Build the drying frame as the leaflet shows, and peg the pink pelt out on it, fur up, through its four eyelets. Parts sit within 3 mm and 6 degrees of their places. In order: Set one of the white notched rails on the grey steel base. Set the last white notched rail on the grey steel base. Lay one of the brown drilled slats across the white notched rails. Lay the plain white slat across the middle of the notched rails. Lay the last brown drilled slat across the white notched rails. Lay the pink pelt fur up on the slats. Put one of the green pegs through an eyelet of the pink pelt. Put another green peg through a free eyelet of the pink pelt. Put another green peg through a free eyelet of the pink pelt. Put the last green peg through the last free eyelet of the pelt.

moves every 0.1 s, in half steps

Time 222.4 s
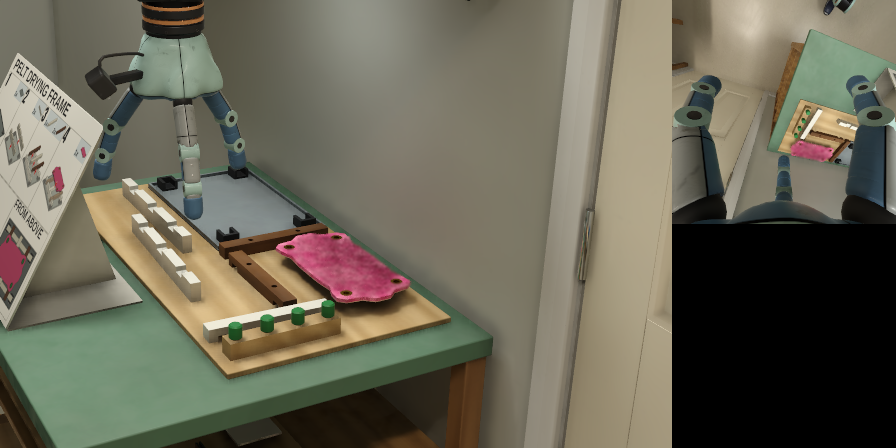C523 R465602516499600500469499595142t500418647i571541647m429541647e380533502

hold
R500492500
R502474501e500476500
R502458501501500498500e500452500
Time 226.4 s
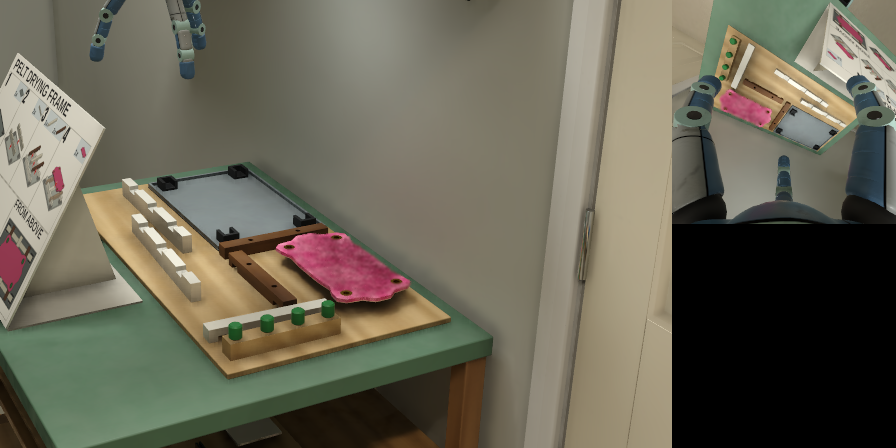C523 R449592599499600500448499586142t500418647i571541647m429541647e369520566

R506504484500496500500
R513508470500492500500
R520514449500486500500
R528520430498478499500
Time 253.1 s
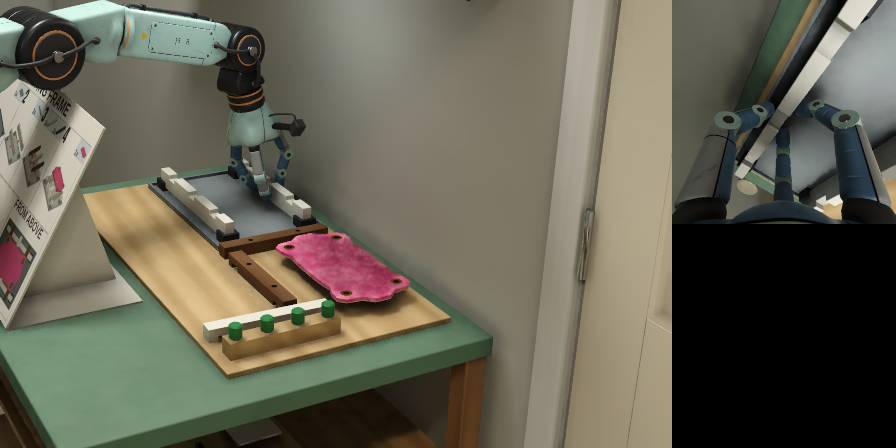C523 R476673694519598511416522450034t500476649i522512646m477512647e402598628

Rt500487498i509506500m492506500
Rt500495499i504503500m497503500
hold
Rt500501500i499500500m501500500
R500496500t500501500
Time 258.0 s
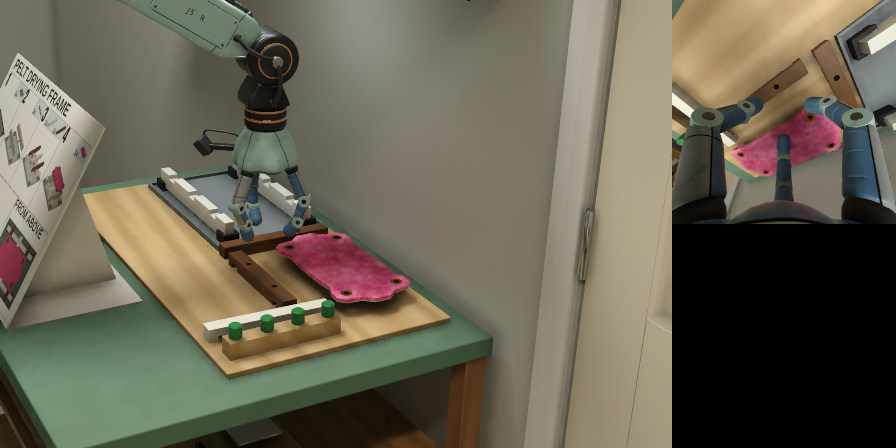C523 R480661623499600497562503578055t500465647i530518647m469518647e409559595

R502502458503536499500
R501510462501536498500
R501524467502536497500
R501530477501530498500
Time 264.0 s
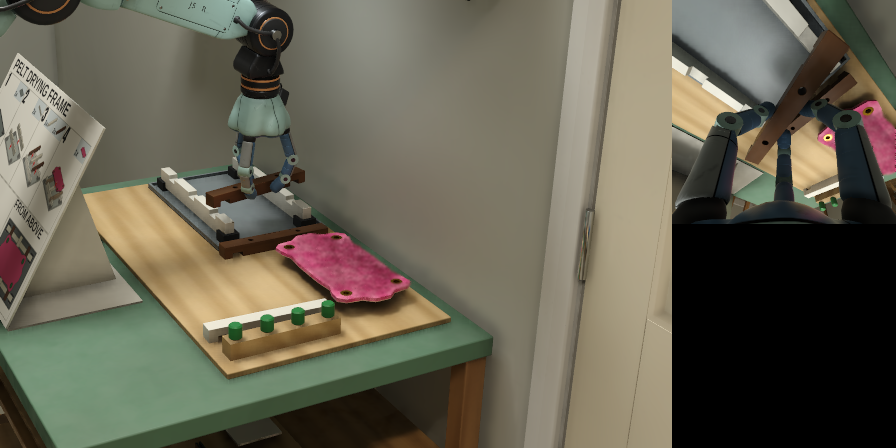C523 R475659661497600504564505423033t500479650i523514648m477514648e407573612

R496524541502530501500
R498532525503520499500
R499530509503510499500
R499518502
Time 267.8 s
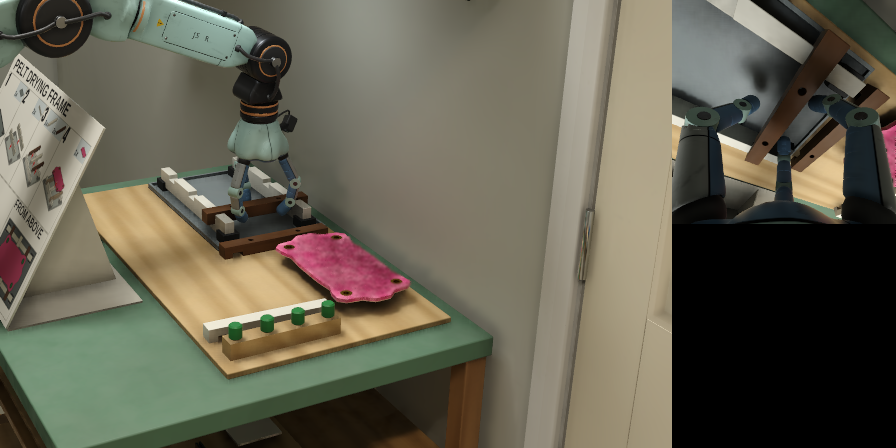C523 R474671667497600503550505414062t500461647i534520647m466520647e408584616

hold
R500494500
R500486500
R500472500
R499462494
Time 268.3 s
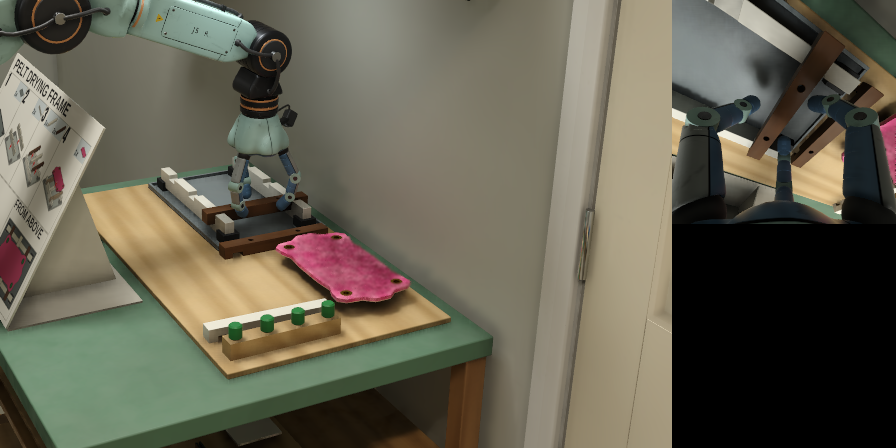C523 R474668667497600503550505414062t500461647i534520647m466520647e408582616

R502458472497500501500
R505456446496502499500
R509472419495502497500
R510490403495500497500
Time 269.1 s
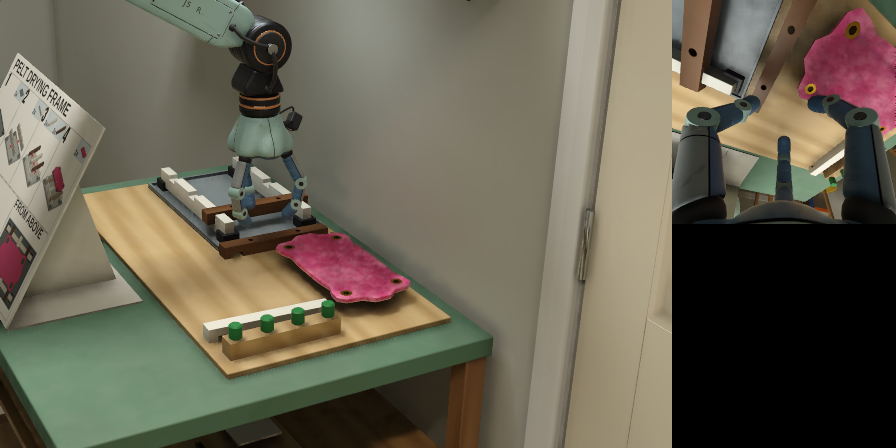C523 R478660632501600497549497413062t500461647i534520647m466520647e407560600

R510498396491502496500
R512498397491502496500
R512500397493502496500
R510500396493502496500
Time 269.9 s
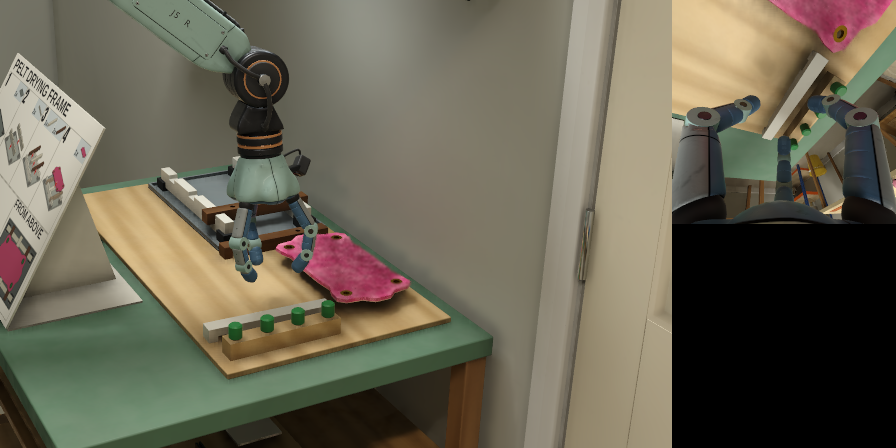C523 R484661587508599487545485412062t500461647i533520647m466520647e408551581

R506540456496500499500
R503538485
R501524498
hold
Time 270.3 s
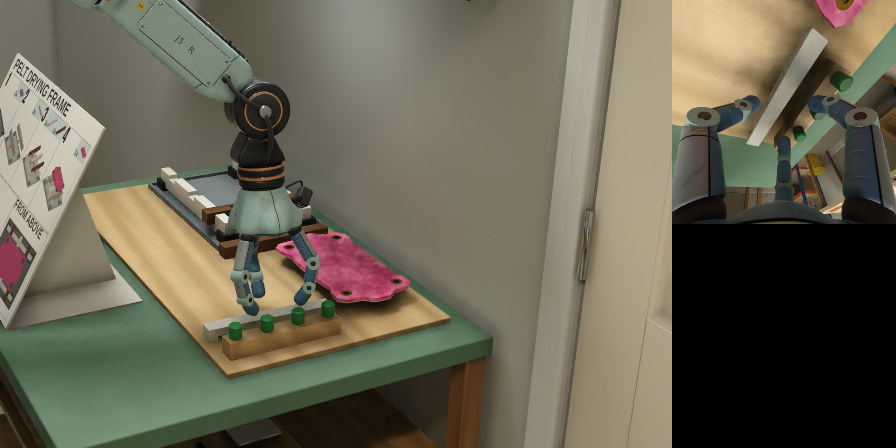C523 R485668581508599485545483412062t500461647i533520647m466520647e411555579

hold
hold
hold
R500514500t500505500i496497500m505497500
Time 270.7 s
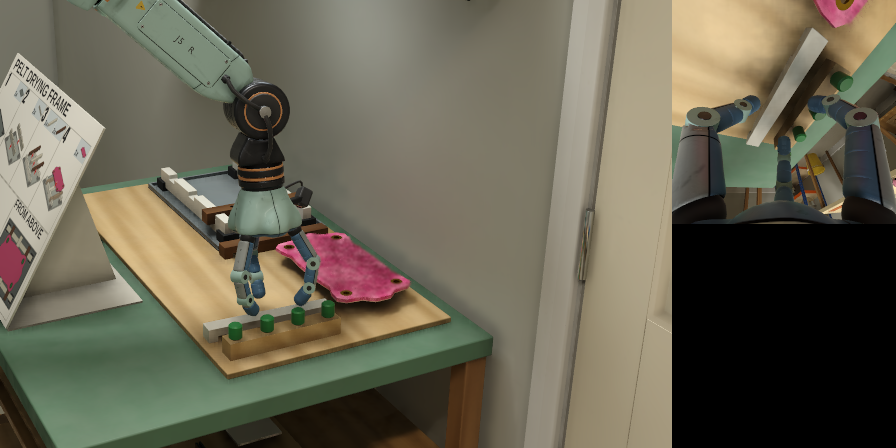C523 R485669581508599485545483412061t500461647i533520647m467520647e411555579

R500530500
R500534500t500505500i496497500m505497500
R500528500t500505500i496498500m505497500
R499516502t500502500i498499500m501499500
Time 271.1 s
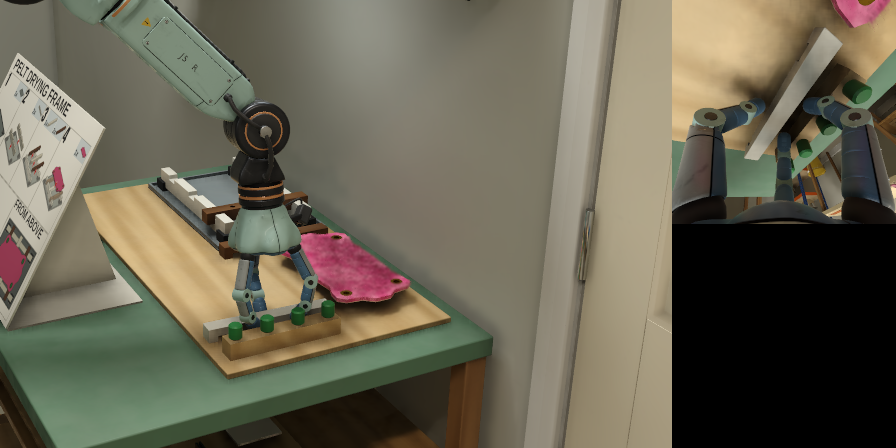C523 R485675581508599485545483413048t500468647i529516647m473516647e413558579

Rt500504499i495497499m505497499
Rt500502500i497499500m501499500
Rt500504499i496498499m505497499
Rt500503501i497498500m502499500
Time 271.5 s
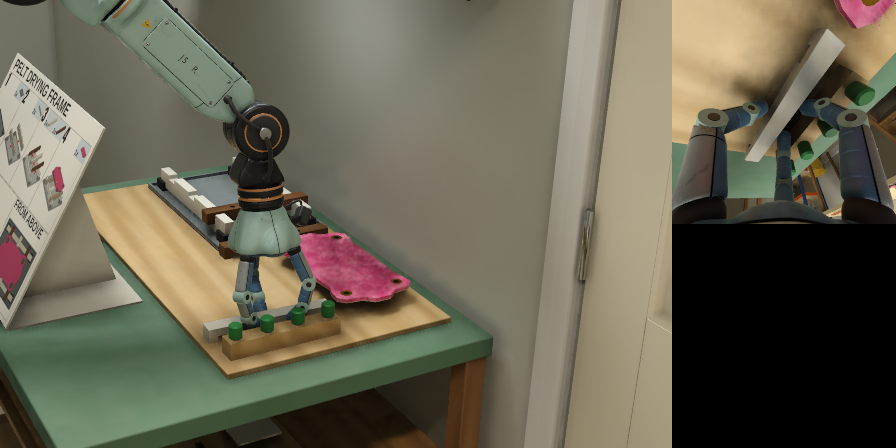C523 R485675581508599485545483413041t500471646i525514646m476514646e413559580

Rt500504500m502499500
Rt500504501
Rt500504500
Rt500504500
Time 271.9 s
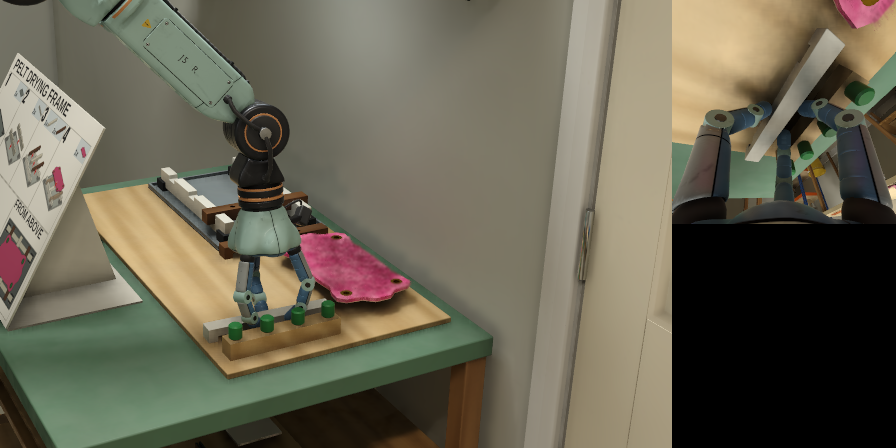C523 R485675581508599485545483412036t500476647i523513646m477514646e413559579

Rt500504500
Rt500504500
Rt500504500i500500501
Rt500504500i499499501m500498500
Rt500504500
Rt500504500i498497500m501496500
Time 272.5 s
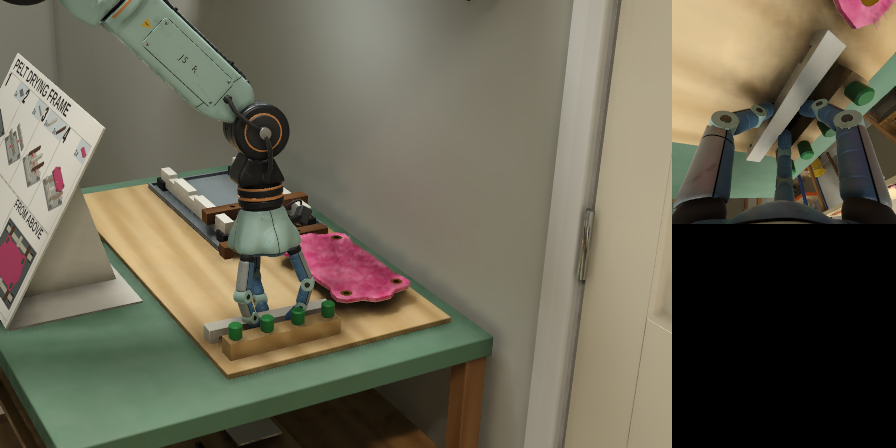C523 R485675581508599485545483412035t500478648i523514647m477514647e413558580

Rt500504500i498496499
Ri499496499m501495500
R501500498
R501486498
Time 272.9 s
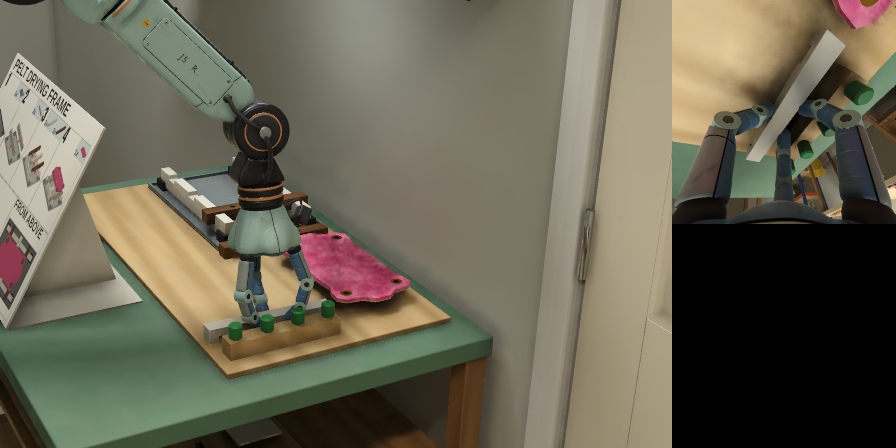C523 R485675581508599485545483412034t500478649i523513647m477513647e413558579

R500468500
R498446503
R497432512
R493438536502500501500
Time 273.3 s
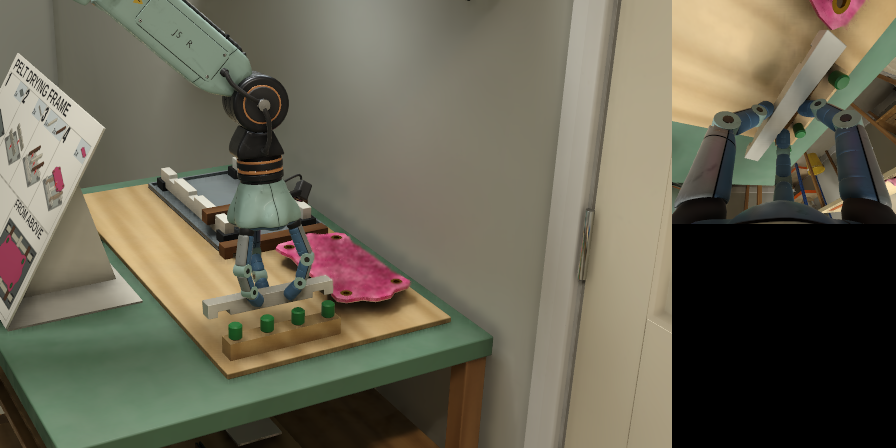C523 R484664582508599485545483412034t500478650i522513647m477512647e409552579

R489452563
R485472584503498502500
R482492594
R483500597503500502500
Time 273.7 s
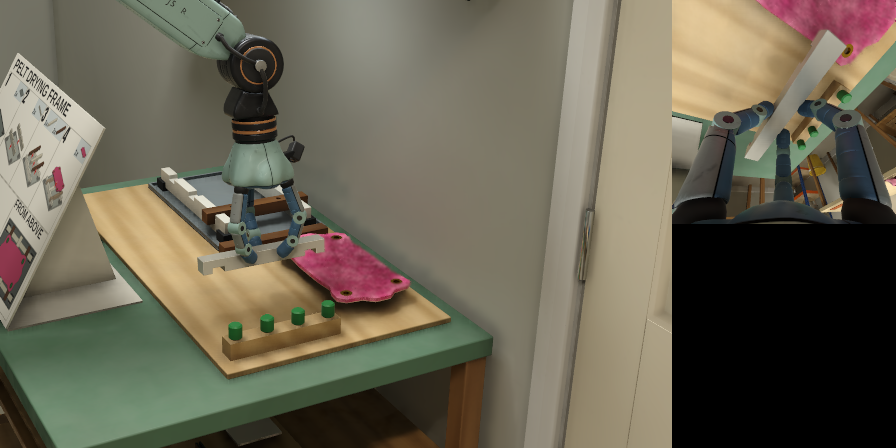C523 R481658599507599487546485413034t500478650i522513647m477512647e405550586

R483500600506500502500
R482500599506498502500
R482500599505498503500
R482500599505498503500
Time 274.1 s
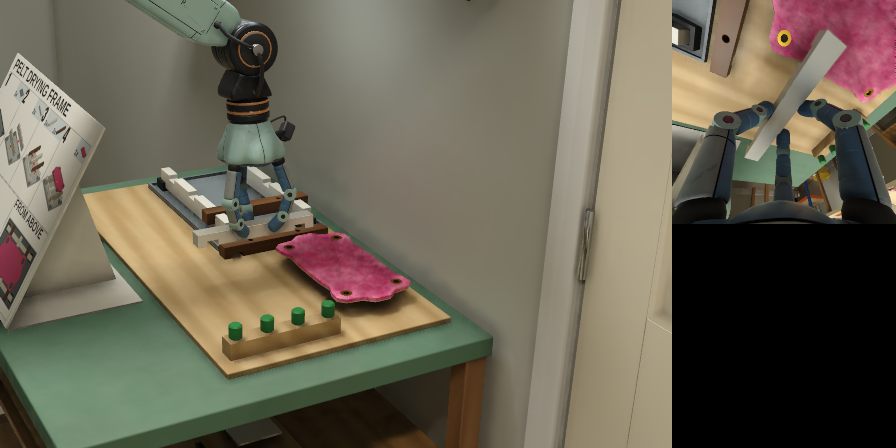C523 R477658621506599490547488412034t500478650i522513647m477512647e404553596

R481500600506498502500
R482500599
R483500597505500503500
R483502600505498503500
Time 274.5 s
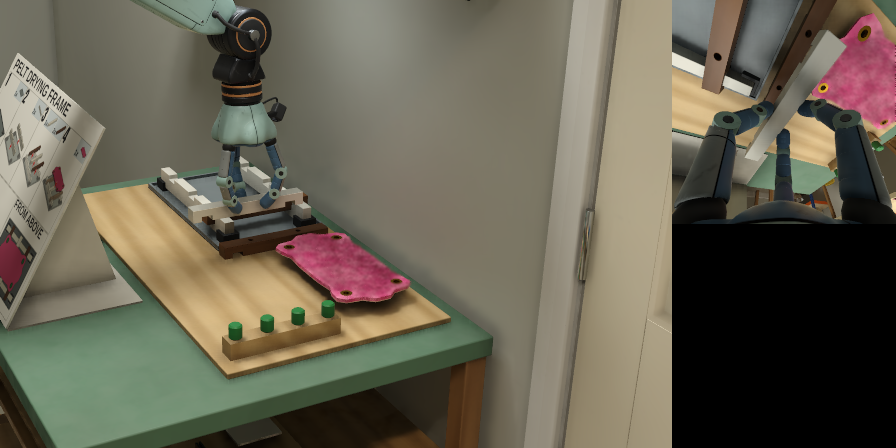C523 R472658643504600493548492413034t500478650i522513647m477512647e403558606

R483500600506498502500
R482500599506498502500
R482500599
R482502599503500502500
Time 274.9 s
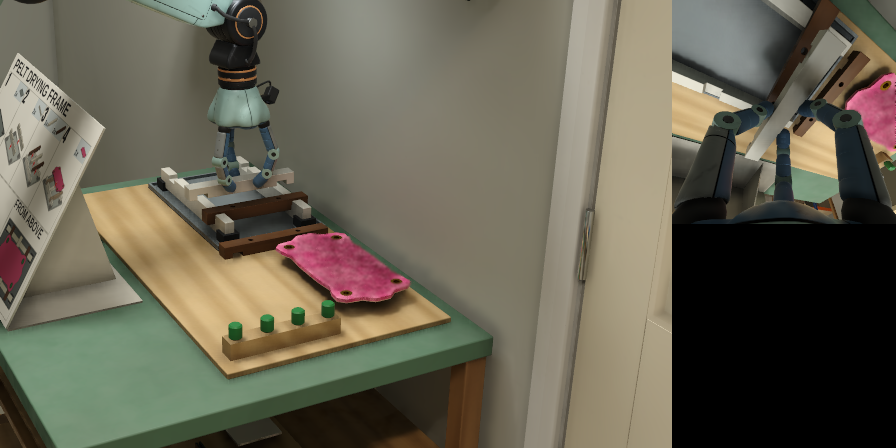C523 R468658665502600496549495413033t500478650i522513647m477512647e401567616

R483502597505500503500
R484512585
R487524569503498499500
R494532542503498499500
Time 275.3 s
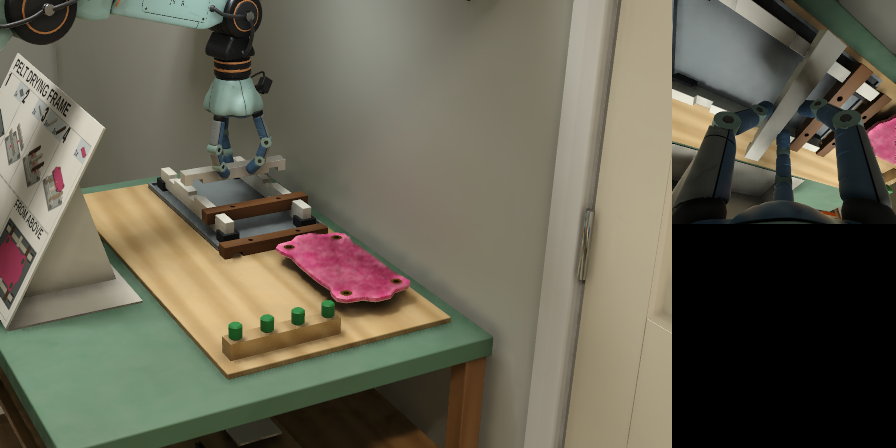C523 R464660683501600498550497413033t500478650i522513647m477512647e401584626

R500532514
R501520503
hold
hold
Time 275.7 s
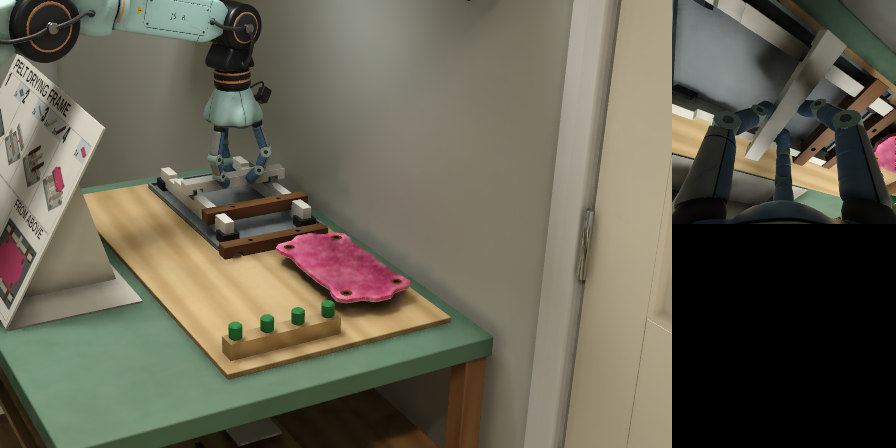C523 R463665685501600498550498413033t500478650i522513647m477512647e401588627

hold
hold
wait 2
R500502500498500499500
R500504500496500499500
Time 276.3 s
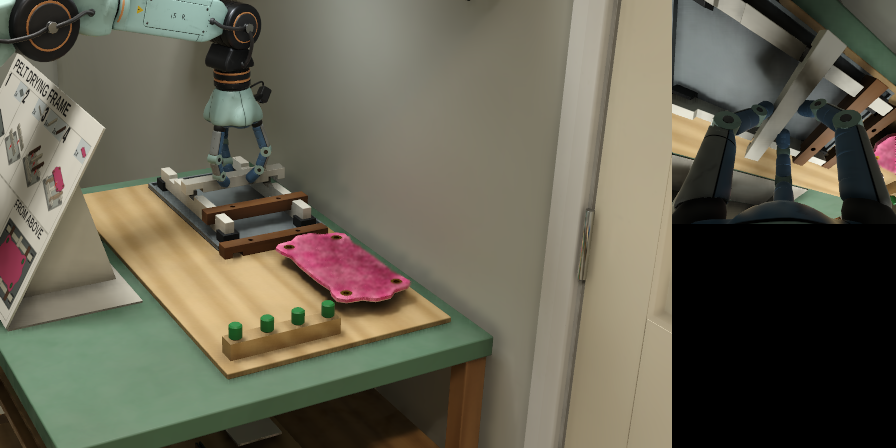C523 R463665685501600498550498413033t500478650i522513647m477512647e401588627

R498504499496498499500
R498504499496498499500
R500508500496498499500
R500512500
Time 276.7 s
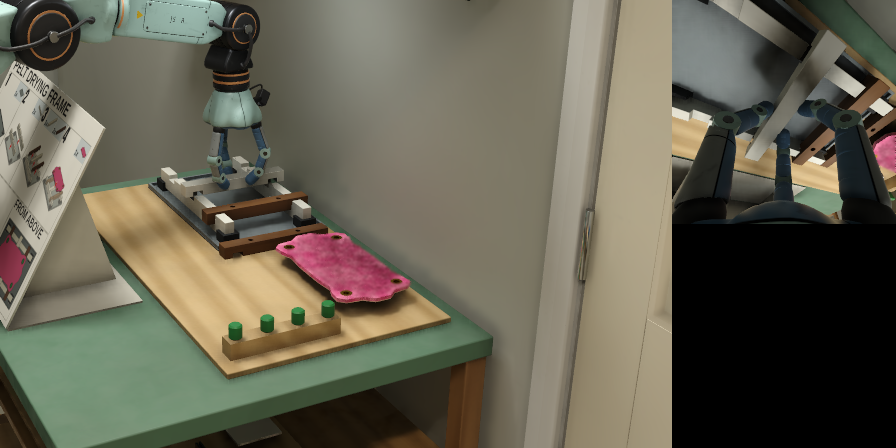C523 R463666685502600495551494414033t500478650i522513647m477512647e401593628

R500512500
R500512500
R500512500
R500512500
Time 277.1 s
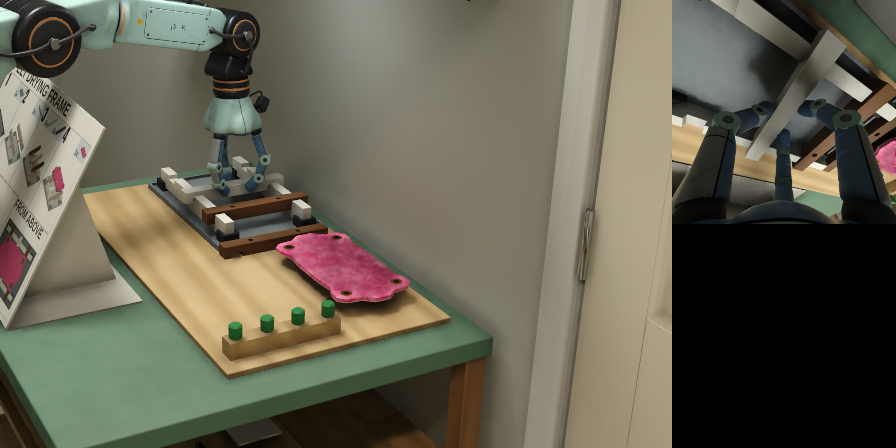C523 R463669685502600494551494414033t500478650i522513647m477512647e401594628

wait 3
Rt500504499i501500500m500501500
Rt500501500i501500500
Rt500499500i501500500m499500500
Rt500496500i503501500m497501500
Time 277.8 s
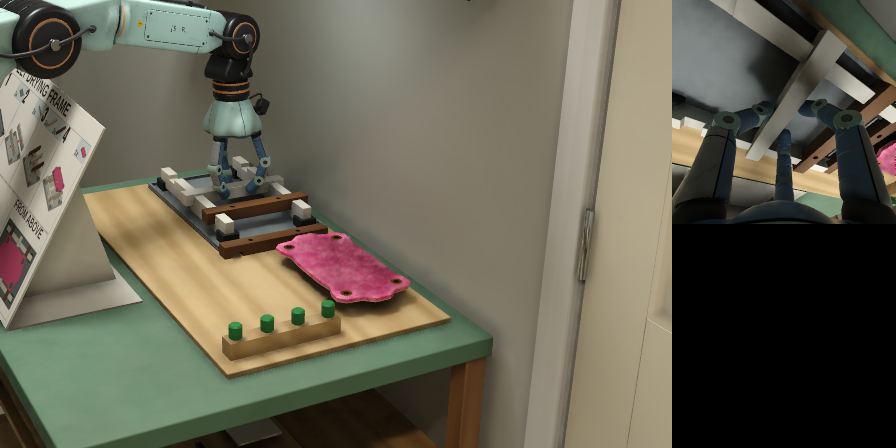C523 R463670685502600494551494414035t500477650i523514647m477513647e401595628

Rt500494499i505502500m495502500
Rt500482497i514508499m486508499
Rt500477497i522513499m479513499
Rt500479497i517510499m483510499
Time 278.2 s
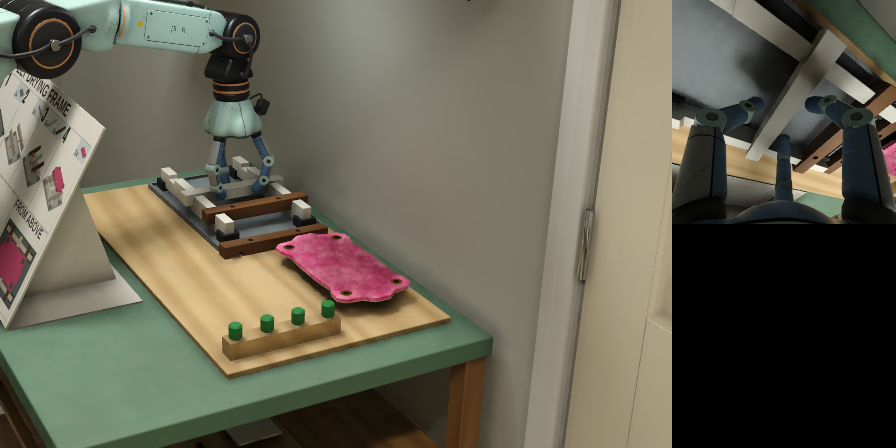C523 R463670685502600494551494414063t500461648i535520647m465520647e401595628

Rt500489499i508505500m492505500
Rm498501500
hold
R500494500
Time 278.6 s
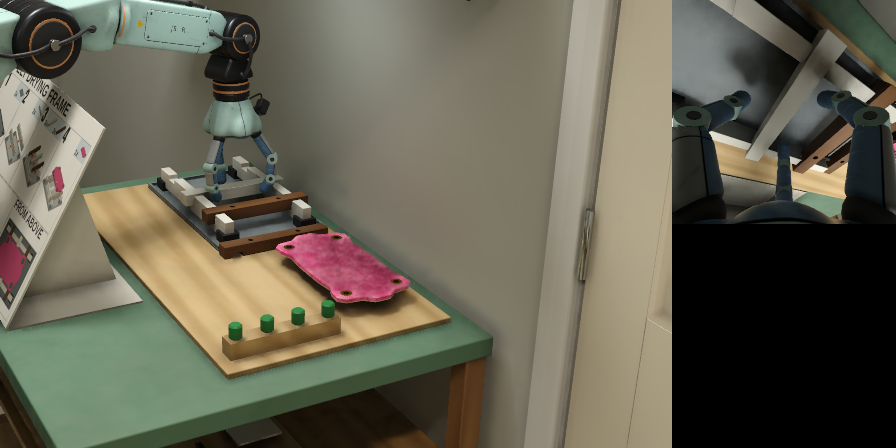C523 R463670685502600494551494414084t500450647i543525647m457525647e401595628

R500486500
R500472500
R501464498500498500500t500501500
R502462497502486501500
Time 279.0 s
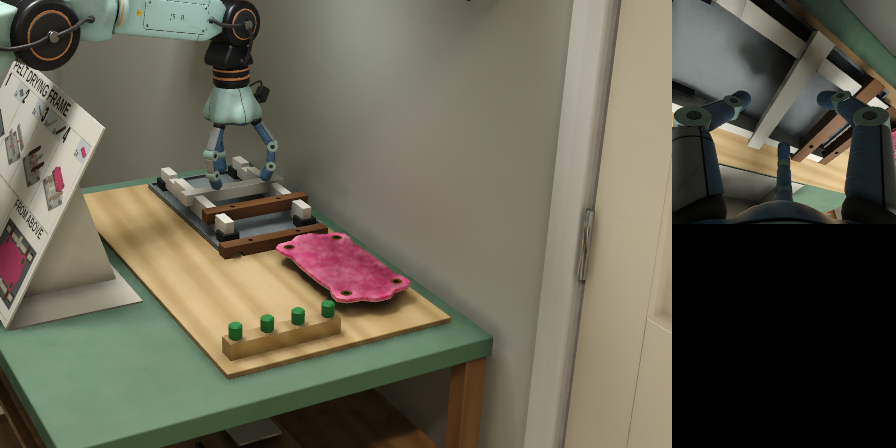C523 R463663685502600495553494415084t500450647i543525647m457525647e400592628

R501468491502474501500
R503476485502466501500
R505482479503464502500
R507492476502462504500
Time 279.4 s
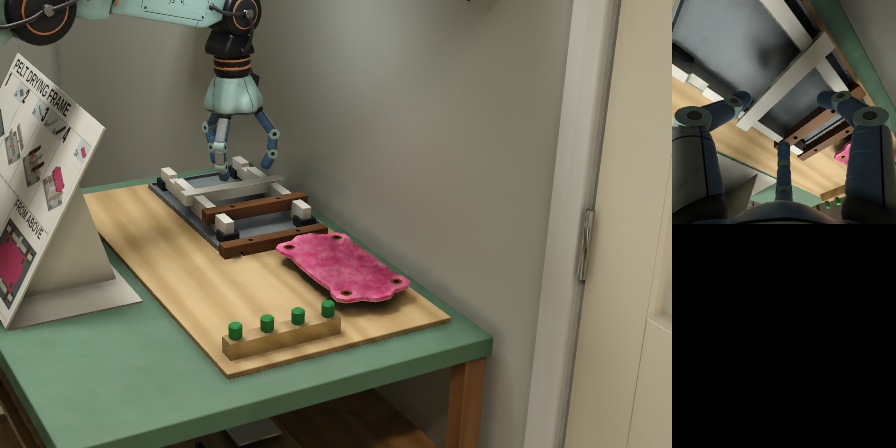C523 R464659681502600497573497432083t500451647i543525647m457525647e401582625

R508496474502462504500
R507500476502464504500
R505500475501464503500
R506500477501464503500
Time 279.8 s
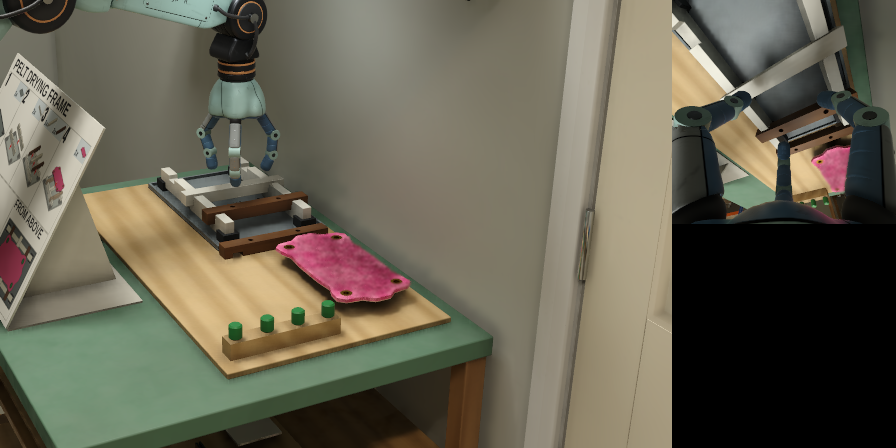C523 R466659676500600499589500455083t500451647i543525647m457525647e402577622

R507498478502464504500
R506500477502464504500
R505500479501464503500
R506500480501464503500
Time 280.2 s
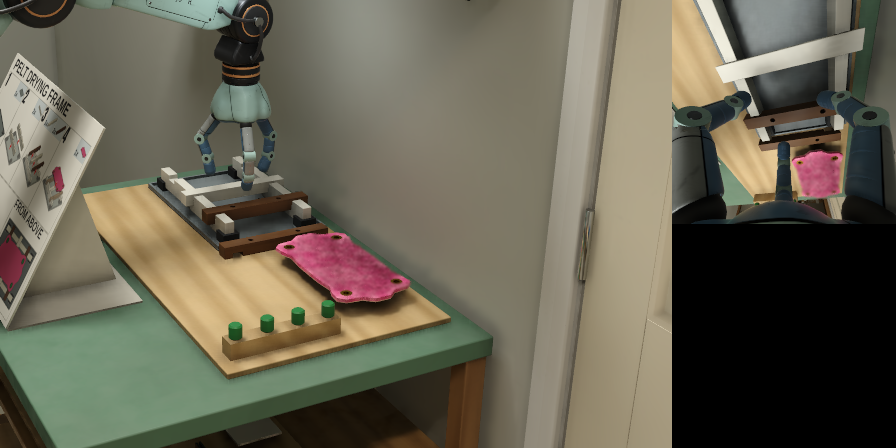C523 R467658671497600500598502481083t500451647i543525647m457525647e403575619

R506500480501464503500
R506500480499464504500
R508500481499462504500
R508502481499462504500
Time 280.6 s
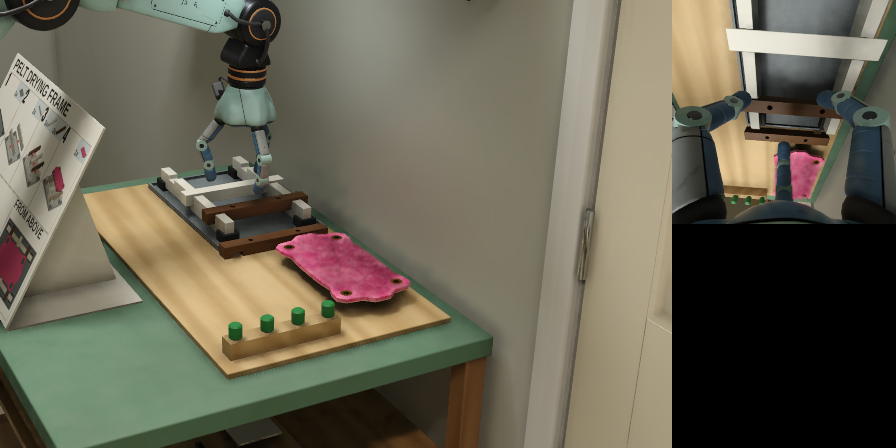C523 R469659667495600499599505510083t500451647i543525647m457525647e405575617

R508500481499464502500
R508500481499464502500
R507500483498464503500
R508500484498464503500
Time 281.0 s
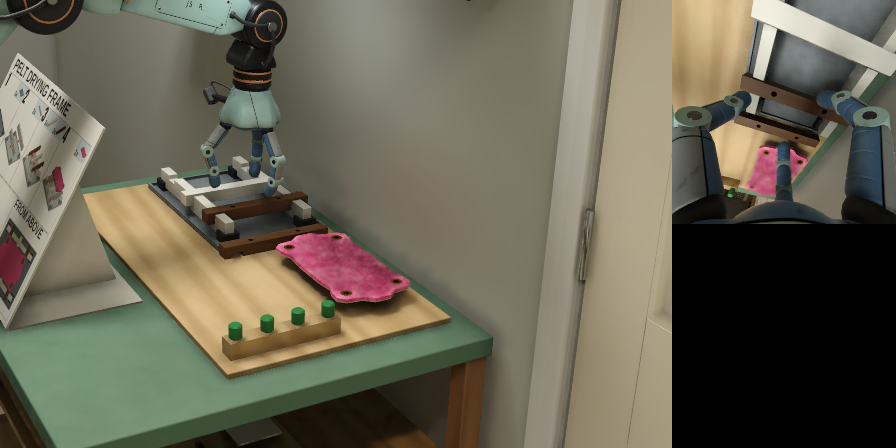C523 R470658663493600496593508537083t500451647i543525647m457525647e406576616

R508500484498464503500
R508500484498464503500
R510502482498464503500
R510500482498464503500
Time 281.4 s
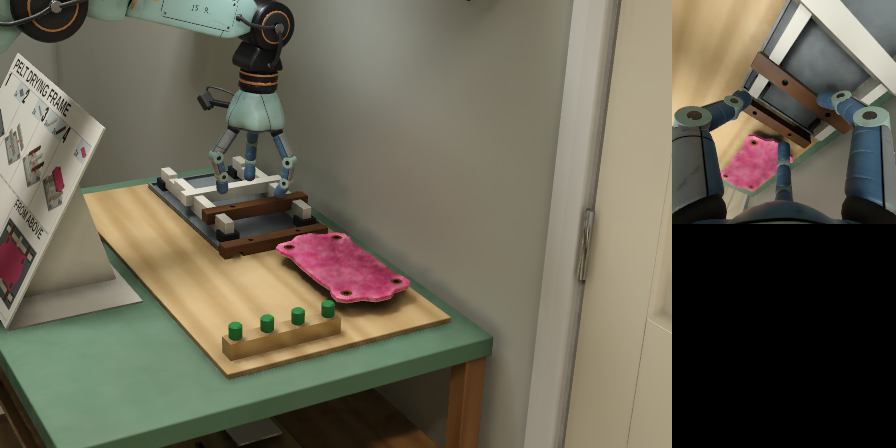C523 R472659659492599493578510561083t500451647i543525647m457525647e407578615

R510500485498464503500
R510500485496464502500
R511500483496464502500
R511500483496464502500
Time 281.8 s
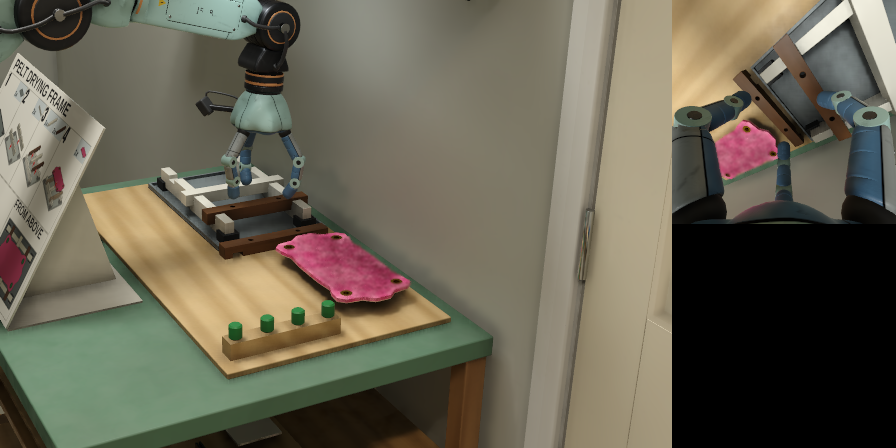C523 R475658656493599489558513580083t500451647i543525647m457525647e409581614

R510500485496464502500
R510500485496464502500
R511500483496464502500
R513500485497464501500
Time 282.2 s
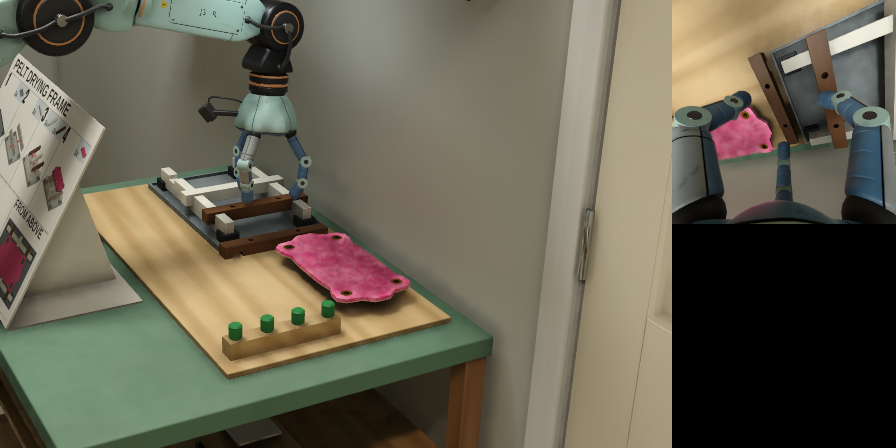C523 R477658652495599485534516593083t500451647i543525647m457525647e409583614

R513500485497464501500
R514500483494464501500
R514502483494464501500
R514504483497464501500
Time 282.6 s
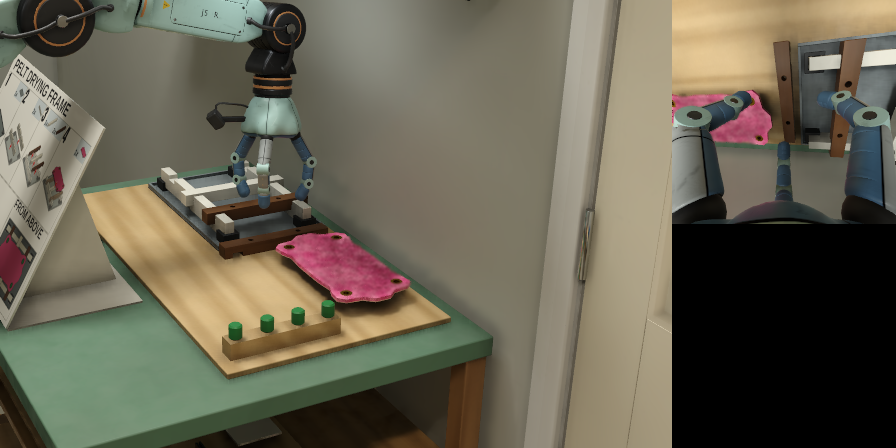C523 R481659649499598481506519598083t500451647i543525647m457525647e410583613

R511504483497464501500
R511508483496464499500
R513512485496462499500
R512516486497462498500
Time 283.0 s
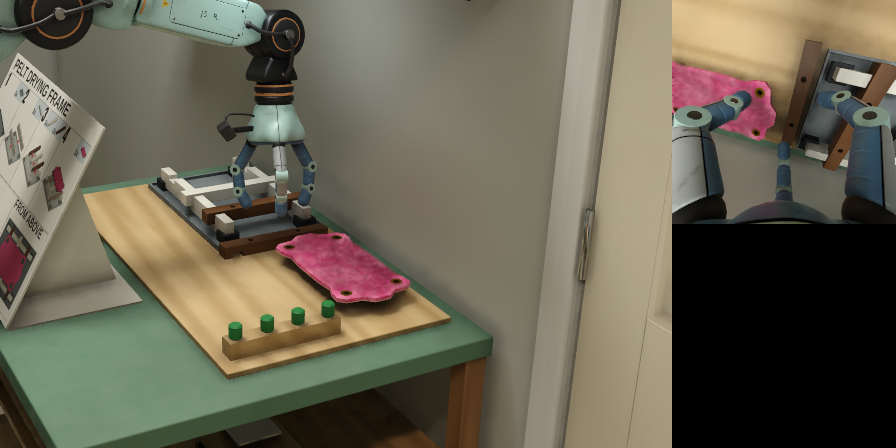C523 R484661645504598479479521595083t500451647i543525647m457525647e410580612

R509520487497464498500
R506524492496466499500
R503528495496468499500
R501526498498476499500
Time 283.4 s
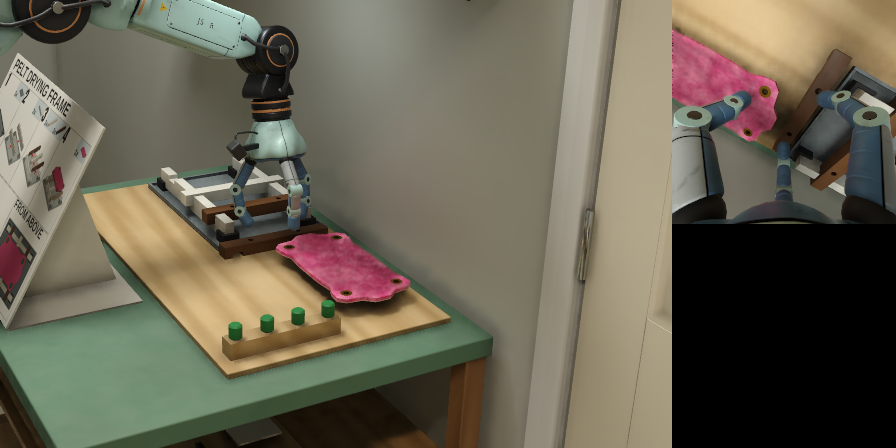C523 R485667643510597479456524586083t500451647i543525647m457525647e409578612

R501518498499484497500
R501510498
hold
R499502502
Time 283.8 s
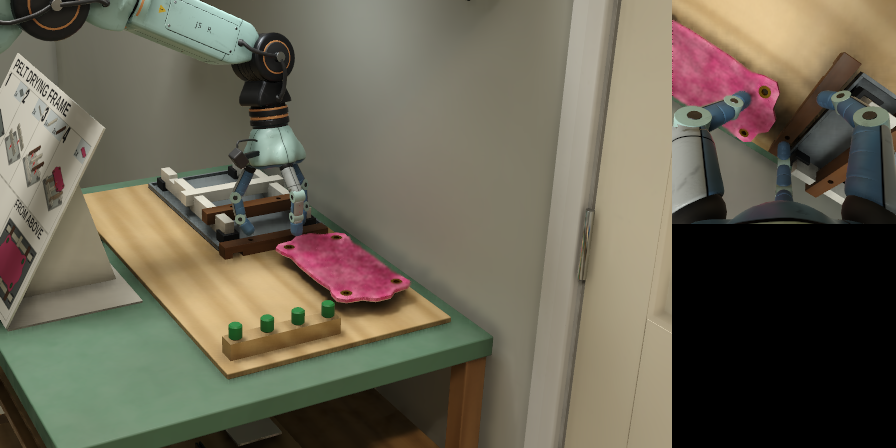C523 R485668643512597479452524584083t500451647i543525647m457525647e409577612

hold
hold
hold
R500508500
R500516500
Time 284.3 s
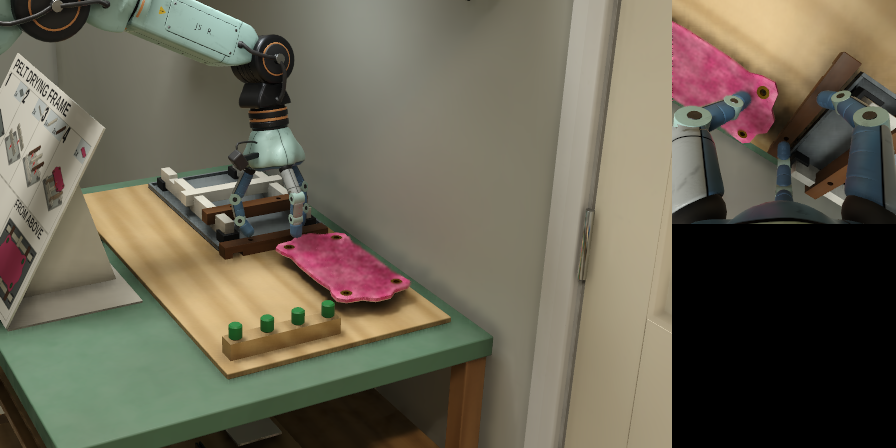C523 R485670643512597479452524584083t500451647i543525647m457525647e409577612

R495516497
R489506495
R484504492
R484504492
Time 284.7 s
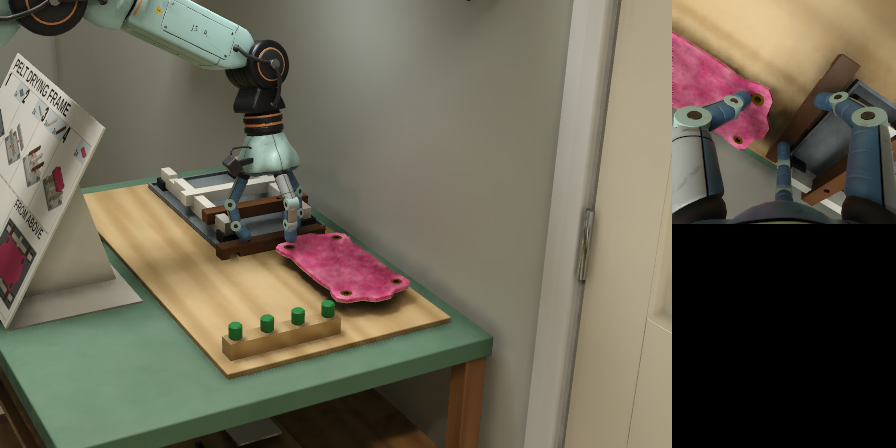C523 R483671642512597479452524584081t500451647i540523646m456525647e408575612

R482502490i504501500
R481502489i505502501m501500500
R481502489
R479502488i506503501
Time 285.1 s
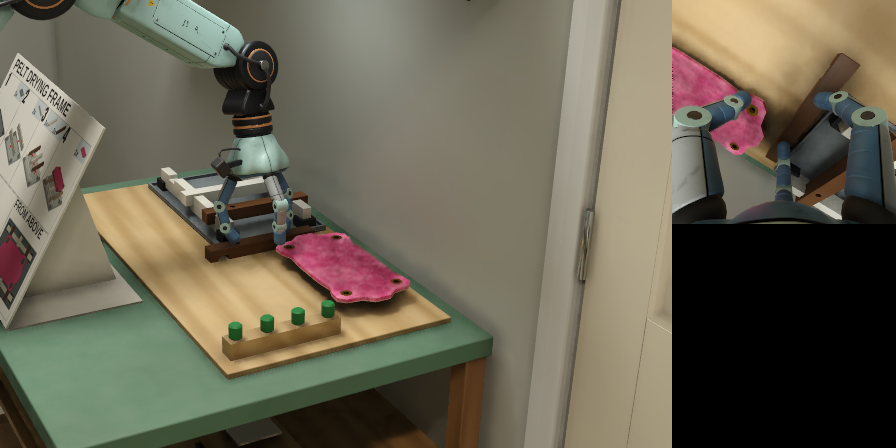C523 R479671639512597479452524584081t500451647i540523646m457525647e407570611

R479504488
R477504487i506504500
R477504487i506504500
R477504487i507504500
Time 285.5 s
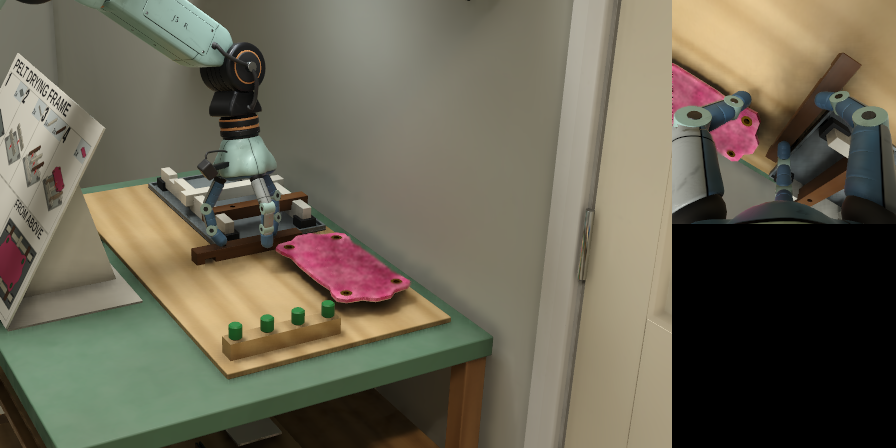C523 R474671637512597479452524584081t500451647i541523646m457524647e405565609

R477504487i507504501
R477502487
R479504488i507505501
R479504488
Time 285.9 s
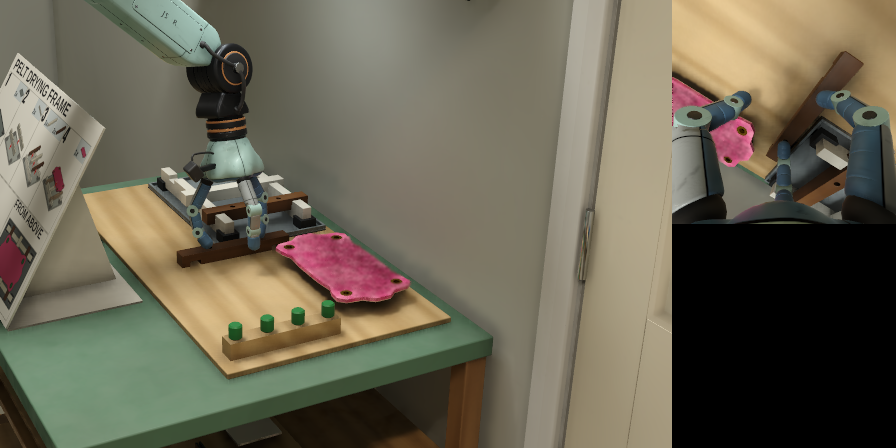C523 R469671634512597479452524584082t500451647i543524647m458524647e403560608

R479504488
R481504489
R483504489
R483504489i506504500
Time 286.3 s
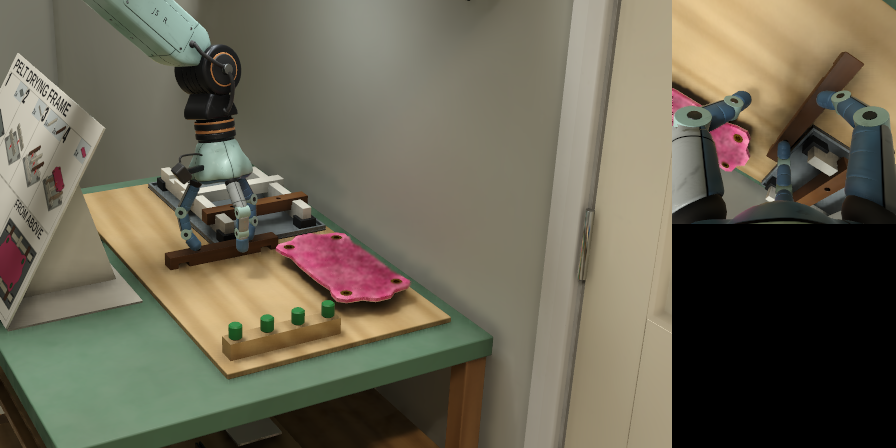C523 R465671632512597479452524584082t500451647i543525647m458524647e401557607

R485504490
R486504493
R493500496
R498494499500500500500
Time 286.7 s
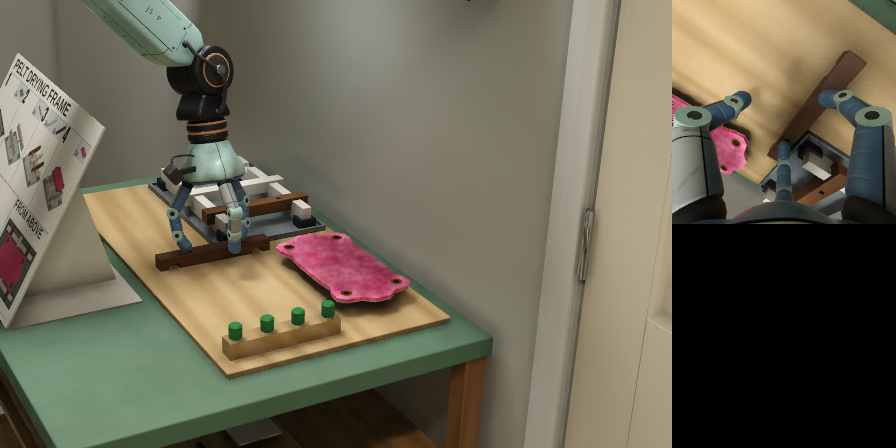C523 R463671631512597479452524584085t500451647i546527647m458524647e400554607

R502484501
R502474501i499499500
R500480500i496497500
Ri495497500
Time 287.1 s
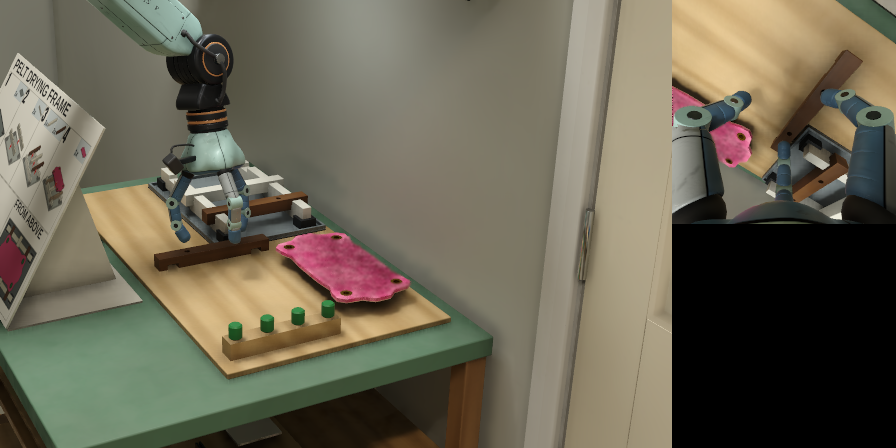C523 R463667631512597479452524584085t500451647i546526647m458524647e398552606

hold
hold
hold
R500488500500502500500t500506500i495497500m505497500
R500476500500506500500t500512500i490494500m510494500
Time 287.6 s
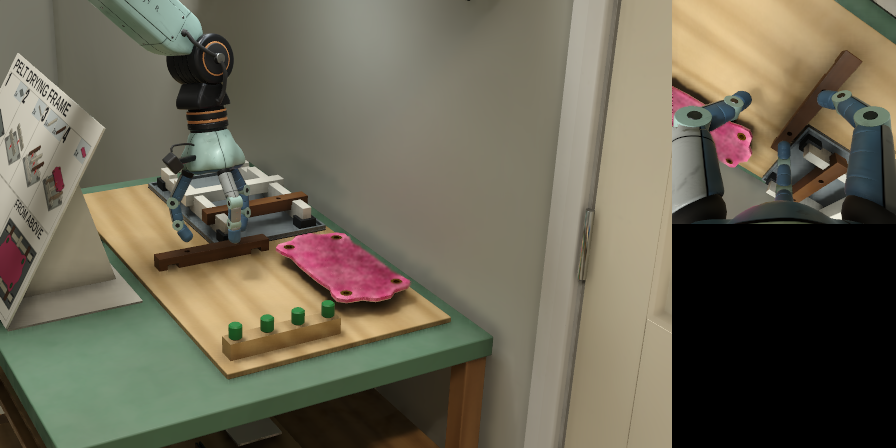C523 R463666631512597479452524585081t500452647i543525647m458524647e398552606

R500480500502516501500t500512500i490494500m510494500
R502490501502528501500t500512500i490494500m510494500
R500496500501536503500t500505500i496497500m505497500
R499496502503538502500t500504500i495497500m504498500
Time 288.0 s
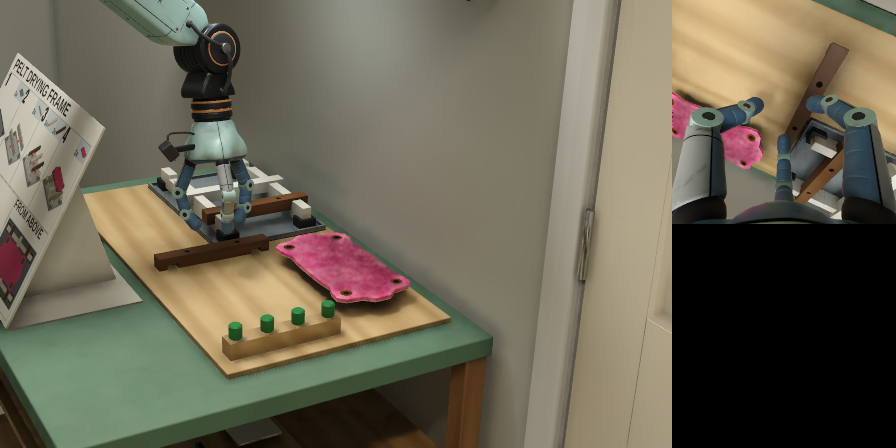C523 R463663631507597478469523592054t500466647i532518647m470518647e399552605

R499496502503536502500i497499499m503498499
R499496502503536502500t500506498i493496498m507496497
R498500503503536502500t500501500i498499500m501499500
R498500503502536501500
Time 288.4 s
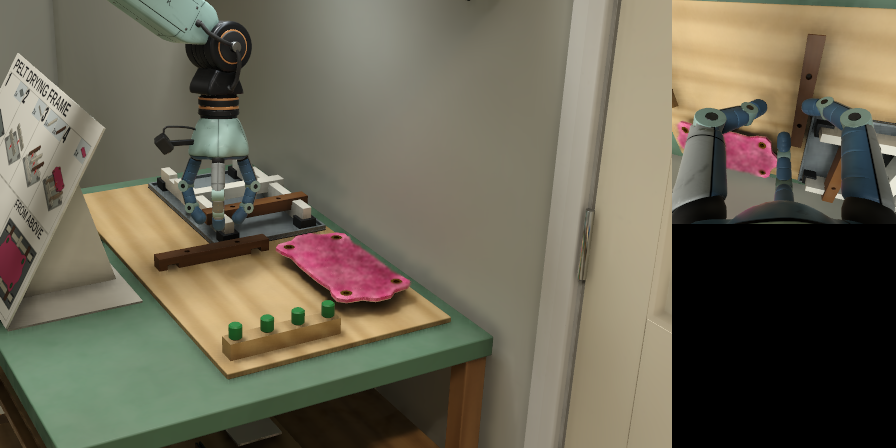C523 R463662631500598479496521598044t500470646i527515646m474515645e400554605

R499500502503538499500
R499500502504538501500
R499500502504536501500t500499500
R498500503503536499500
